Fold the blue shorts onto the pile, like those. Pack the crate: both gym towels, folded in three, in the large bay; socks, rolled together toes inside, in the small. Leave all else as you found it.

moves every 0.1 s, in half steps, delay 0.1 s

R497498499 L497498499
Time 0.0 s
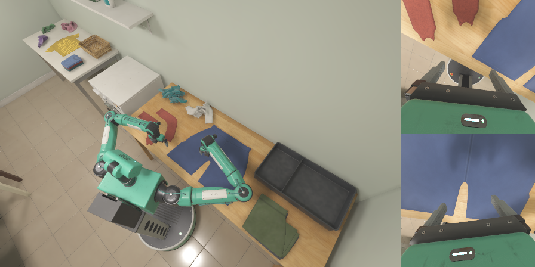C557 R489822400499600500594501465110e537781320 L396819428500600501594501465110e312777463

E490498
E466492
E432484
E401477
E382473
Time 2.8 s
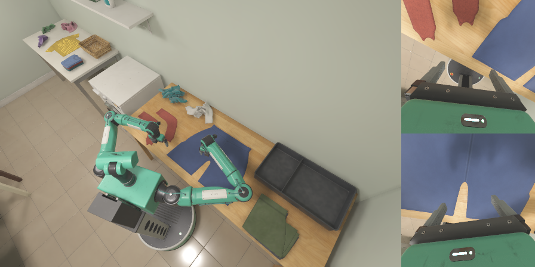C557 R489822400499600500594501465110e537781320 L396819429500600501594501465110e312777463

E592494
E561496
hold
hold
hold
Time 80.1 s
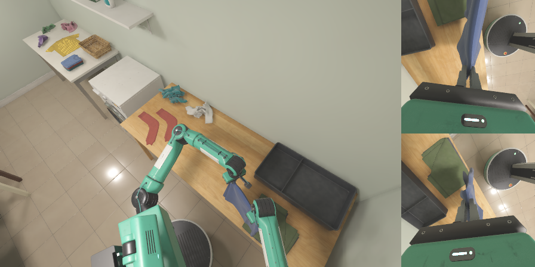C557 R546762287500600500411500455008e550727196 L524762333501600500411500455008e455730391

R557520506504494495500 L544520500506492495500
R556518508504492495500 L543520502506492495500
R552518507506492495500 L541518502506494495500
R552516509506492495500 L539516501504492495500
R554516508504492493500 L541516502504492493500
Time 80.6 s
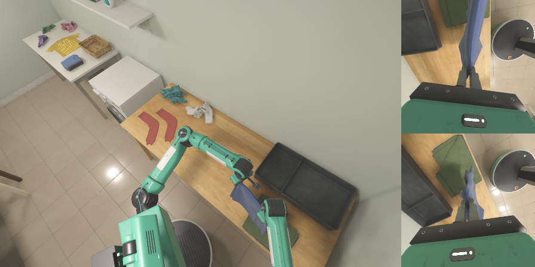C557 R561767290503600504414505449008e552732196 L535768334504600504414505449008e461732388

R553518510504492493500 L541516502506492493500e525500480
R552518509506492495500 L541516502506492495500
R554516508506492495500 L543516502506492495500
R554518508504492493500 L541518502506494495500
R553518510504492493500 L541516502504494493500
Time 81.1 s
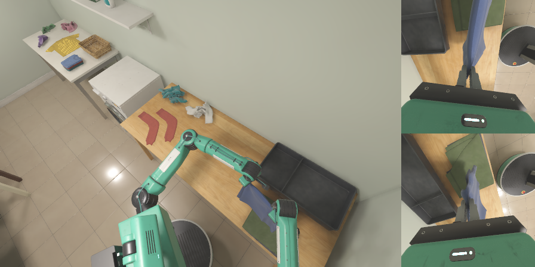C557 R576773293507599509419511443008e553736198 L547773335508599508419511443008e468733383

R551516511506492493500 L541516502504492493500
R552516509504494495500 L541516504506490495500
R556518508504492493500 L542518500506490493500
R560518509505490491500 L544518499505490491500e527504473
R559518511505490491500 L546518499505490491500
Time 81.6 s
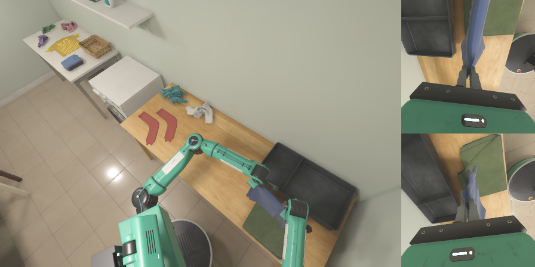C557 R592778296512598513424518437008e553740202 L560778335512598513424517437008e475735377

R557518511505490491500 L546516499507490492500
R559518511507490492500 L546518501507490490500
R559518511507490490500 L544516498505490489500
R559518511505490489500 L544516499505488491500
R557518511505490491500 L546518499505488491500
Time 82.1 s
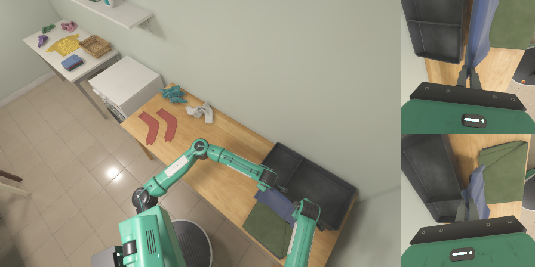C557 R609784300517596520432527431008e554745208 L573784335518596519432526432008e481737369

R557518511505490491500 L546518499505490489500
R553516510505490491500 L542514500507490492500
R532508505 L523506499
R509500498501498496500 L504500499501498496500
R496496499
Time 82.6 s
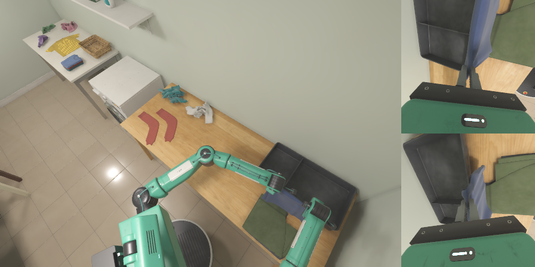C557 R624789303521594526440533427008e553749216 L585789335521594525440533427008e488740361

hold
hold
hold
hold
hold
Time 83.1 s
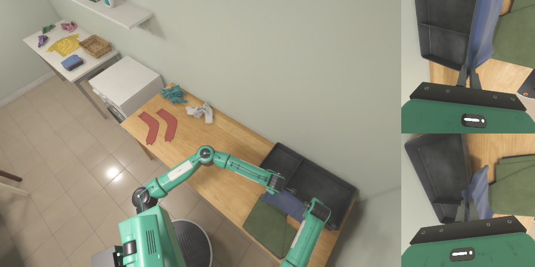C557 R624789303522594526441534427008e553749216 L585789335523594525440534427008e488740361

hold
hold
hold
hold
hold
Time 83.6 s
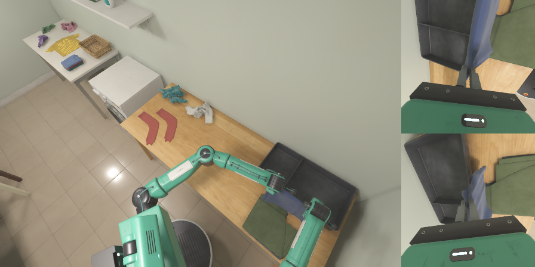C557 R624789303522594526441534427008e553749216 L585789335523594525440534427008e488740361

hold
hold
hold
hold
hold
